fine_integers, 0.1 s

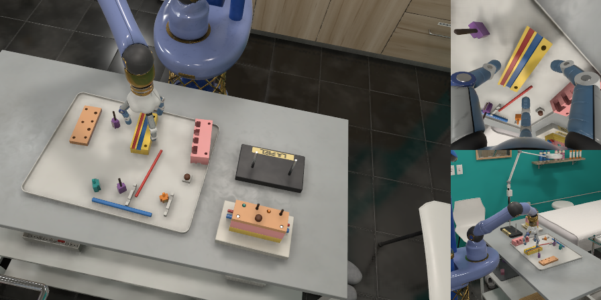R 504 -12 873, 1 1 -100, -11 99 1, 92, tips 0 -55 147, 47 27 147, -47 27 147. Base. Camera 1162 271 1805, -56 -3 -83, -20 98 9
50356,-1170,87253,-1689,31305,220,9236,0,-5458,14706,4699,2701,14661,-4656,2686,14663,0,0,0

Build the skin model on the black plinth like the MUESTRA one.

50371,-1180,86992,-1691,31312,231,9265,0,-5440,14707,4740,2705,14692,-4608,2643,14659,-3,-1,0
